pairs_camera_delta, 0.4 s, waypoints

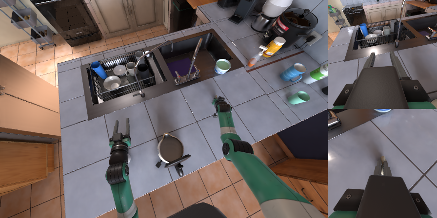R 392 -79 822, 25 -34 90, 93 34 -13, 6. L -214 66 567, -20 -67 71, 98 -20 8, 44. Base. Camera 753, 0 -36 -93

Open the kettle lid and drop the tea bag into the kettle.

R: position x=+0 y=-6 z=-15 rotation rx=-0.2 ry=+0.0 rz=+0.0 grip=+2 | L: position x=+0 y=+0 z=+0 rotation rx=+0.4 ry=+0.0 rz=+0.1 | base forward=+0 left=+0 turn_left=+0.0
